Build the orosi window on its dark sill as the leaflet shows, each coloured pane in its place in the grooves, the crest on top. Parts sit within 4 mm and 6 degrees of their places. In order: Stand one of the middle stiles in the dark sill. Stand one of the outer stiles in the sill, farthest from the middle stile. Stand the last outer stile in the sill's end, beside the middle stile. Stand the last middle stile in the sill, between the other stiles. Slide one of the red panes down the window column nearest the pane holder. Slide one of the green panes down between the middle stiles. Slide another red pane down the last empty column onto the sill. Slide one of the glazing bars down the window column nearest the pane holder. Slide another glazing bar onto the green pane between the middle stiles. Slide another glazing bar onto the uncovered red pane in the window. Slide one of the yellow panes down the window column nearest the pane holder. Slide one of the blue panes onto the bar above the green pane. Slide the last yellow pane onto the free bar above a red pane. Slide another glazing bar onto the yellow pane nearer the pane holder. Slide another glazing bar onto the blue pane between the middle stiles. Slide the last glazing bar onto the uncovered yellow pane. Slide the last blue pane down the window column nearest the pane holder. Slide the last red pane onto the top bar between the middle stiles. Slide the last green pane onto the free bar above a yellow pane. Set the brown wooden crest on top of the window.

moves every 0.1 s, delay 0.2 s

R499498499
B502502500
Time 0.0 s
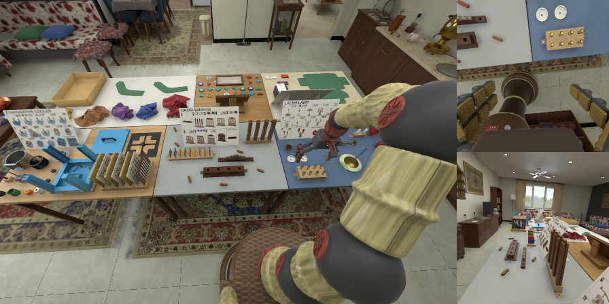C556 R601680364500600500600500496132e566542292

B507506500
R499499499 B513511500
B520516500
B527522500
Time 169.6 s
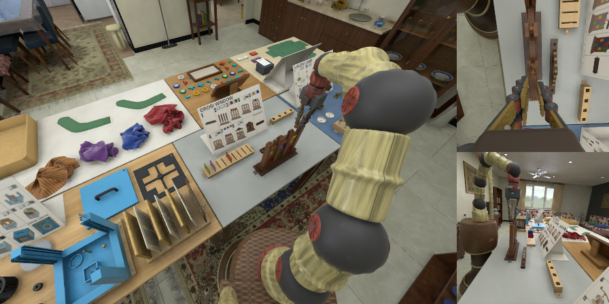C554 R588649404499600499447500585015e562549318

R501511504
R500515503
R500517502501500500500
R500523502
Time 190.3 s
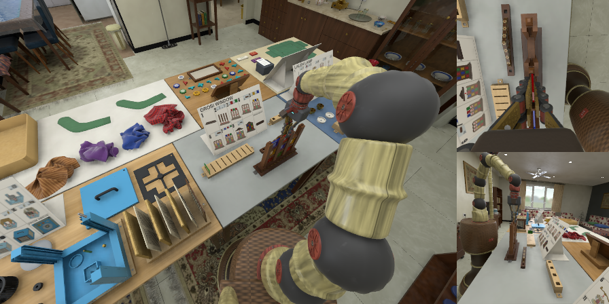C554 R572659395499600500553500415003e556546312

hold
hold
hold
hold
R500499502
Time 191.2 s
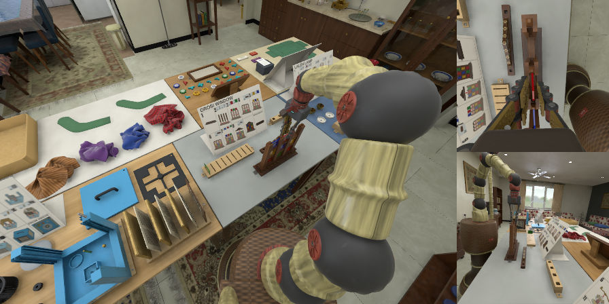C554 R572657394500600500553500415016e555546311

R479476499500491500500
R461486497500483500500
R447501495499477500500
R441513493499474500500
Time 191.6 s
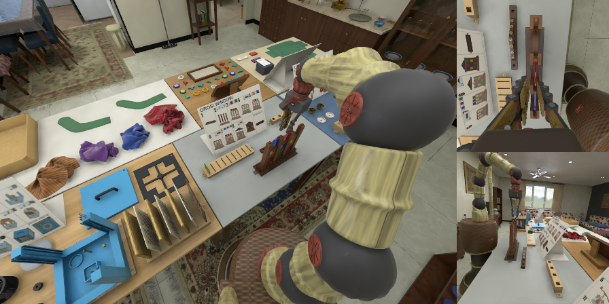C554 R566647394500600501559501420016e553542307

R440522492499473501500
R442525491500473501500
R443527489500474501500
R444528489500474501500
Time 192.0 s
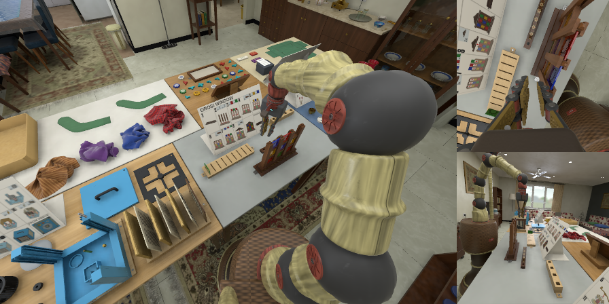C554 R543652391500600500584500446016e546542305

R444528489500474501500
R444529489500474501500
R444528488500474501500
R444529488500474501500
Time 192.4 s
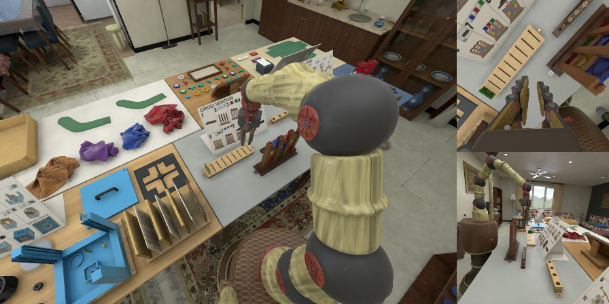C554 R520663386501600500598499479016e538544306

R444529488500474501500
R444530488499474501500
R444530488499474501500
R446532489500475502500
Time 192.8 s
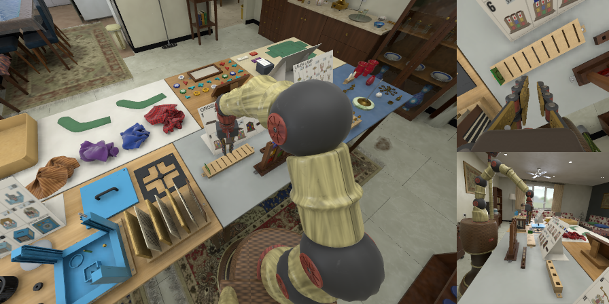C554 R497674381501600500599499516016e529547309

R453536491500478502500
R462539493500483502500
R477538497500489501500
R490535499
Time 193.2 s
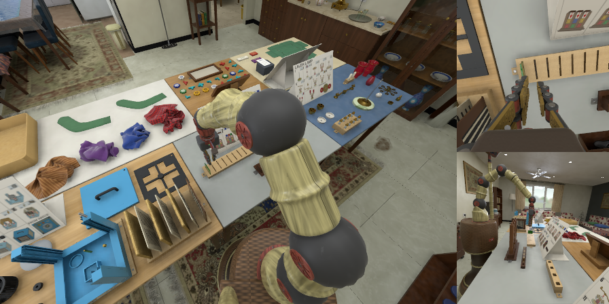C554 R477687377501600500588499547016e517554314

R498529501
R501523502
R501513502
hold
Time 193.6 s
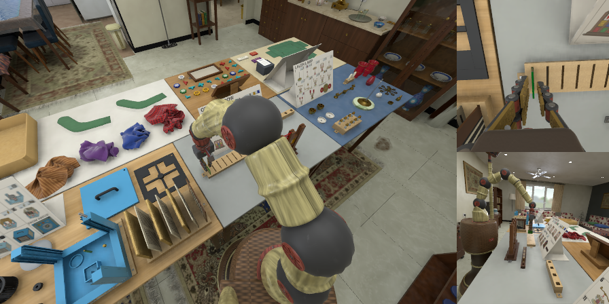C554 R472700376501600500585500553016e511561319

hold
hold
hold
hold
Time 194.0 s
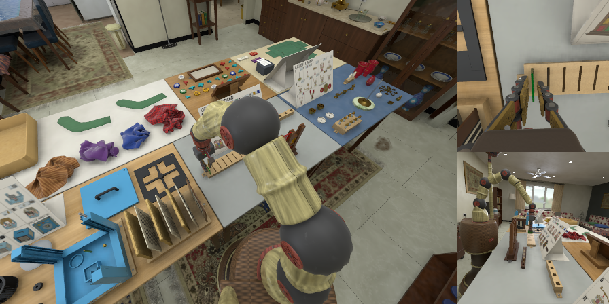C554 R472702376500600500585500552016e511562320

R500502502
R500502501
hold
R500501501
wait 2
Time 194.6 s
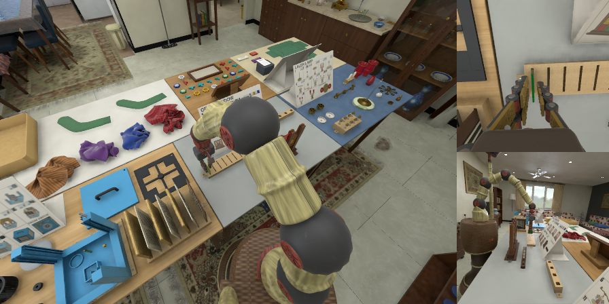C554 R472702376500600500585500552016e511562320

R500501502500500500484
hold
hold
hold
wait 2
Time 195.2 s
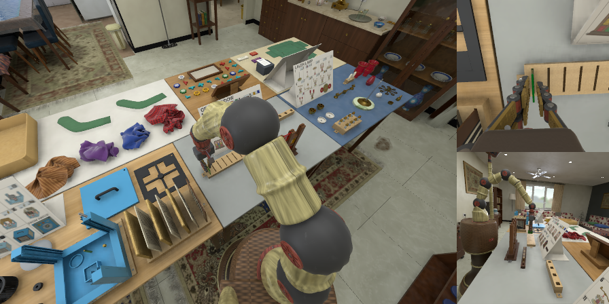C554 R472702376500600500585500552010e511562320

hold
hold
hold
hold
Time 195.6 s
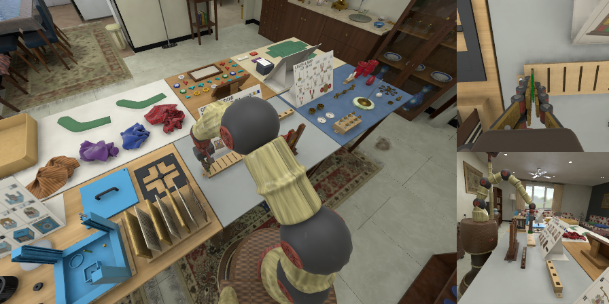C554 R472702376500600500585500552003e511562320

R500497501
R500489501
R503479502
R507470503499502500500
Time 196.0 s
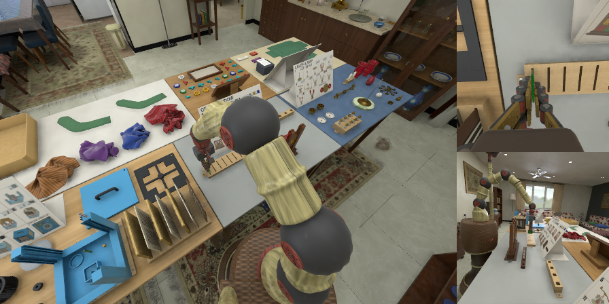C554 R472701376500600500585500552003e511562320

R517465507499507500500
R532463512500513500500
R545464515500517500500
R552467517499520500500
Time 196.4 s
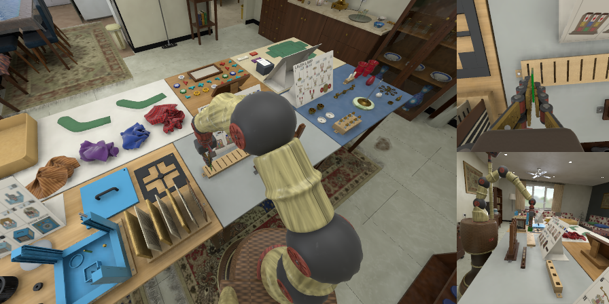C554 R477689377500600500588500547003e515556316

R554469518499522499500
R554472518499522499500
R555472519500522499500
R555472519500522499500
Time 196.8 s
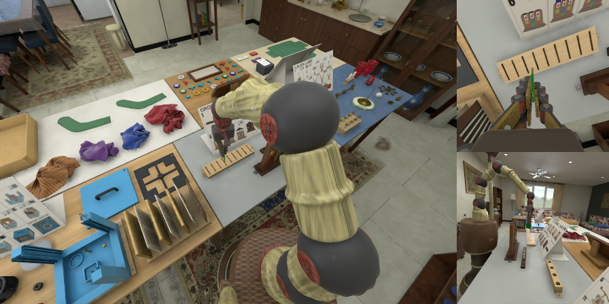C554 R497675383499600500598501521003e526549311

R556471519500523499500
R556472519499523499500
R556473519499522499500
R556473519500522499500
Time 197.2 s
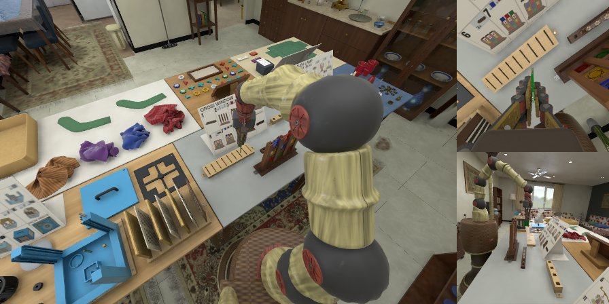C554 R519663389499600501599501490003e536545309

R556473519500522499500
R556472519500523499500
R557473519499523499500
R558473519499523499500
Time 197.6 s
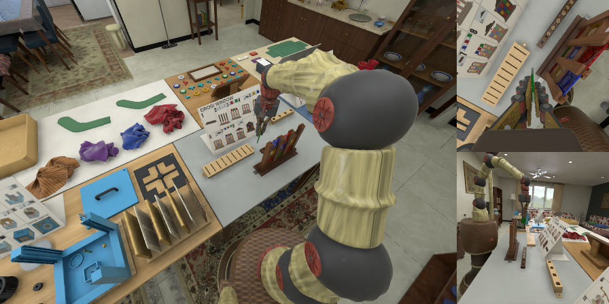C554 R542651395499600500592501460003e544543308

R558475518500522499500
R559476517500522499500
R559482514500522499500
R557489512500521499500
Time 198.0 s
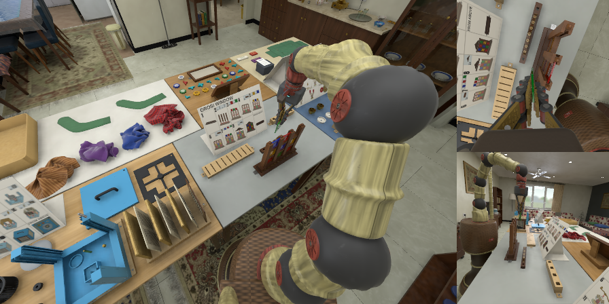C554 R565641401499600500575501434003e552543310

R546500509500516499500
R530508506500510499500
R514511504500505499500
hold
